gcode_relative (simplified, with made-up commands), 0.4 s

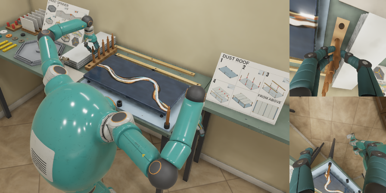R 216 -442 1135, 0 0 -100, -93 37 0, 126, tips 0 -75 146, 12 74 147, -12 74 147. L 510 560 979, 12 5 -99, -42 91 0, 8, tips 0 14 145, 12 -13 146, -12 -10 146. Base. Camera -461 -811 2000, 56 51 -65, 69 -72 3

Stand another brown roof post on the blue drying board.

T2 G91 G1 X0.0 Y0.0 Z3.0 A0.0 B0.0 C0.0 S0.0
T2 M100 (thumb) 0.0 -0.9 -0.3
T2 M100 (index) 0.0 1.2 -0.3
